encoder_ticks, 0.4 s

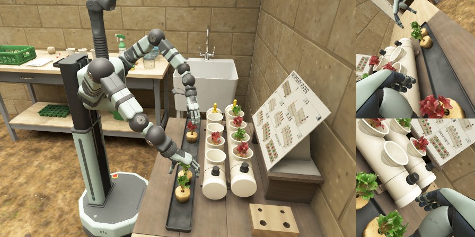R joints 146 36 -25 91 -18 -17 -43, 524 -468 153, 1 1 -100, 99 13 1, 81, tips 12 -10 103, 18 89 104, 4 90 105, -11 90 102. L joints 133 -9 17 91 -23 -15 -39, 518 -53 149, 0 0 -100, -39 92 0, 81, tips 12 11 103, 18 -89 104, 3 -90 105, -10 -90 103. Torso joints 707. Base. Camera 594 -1178 796, -11 86 -50, 99 13 0
3713,2460,1764,3088,1847,1860,1562,81,12,-10,103,18,89,104,4,90,105,-11,90,102,3566,1941,2238,3085,1790,1878,1604,81,12,11,103,18,-89,104,3,-90,105,-10,-90,103,707,0,0,2048

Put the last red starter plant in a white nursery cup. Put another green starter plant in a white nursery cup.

3693,2468,1770,3085,1843,1873,1557,80,12,-9,103,18,85,105,4,88,105,-11,88,102,3546,1938,2234,3077,1790,1887,1597,81,12,5,105,18,-87,105,3,-88,105,-10,-88,103,707,0,0,2048
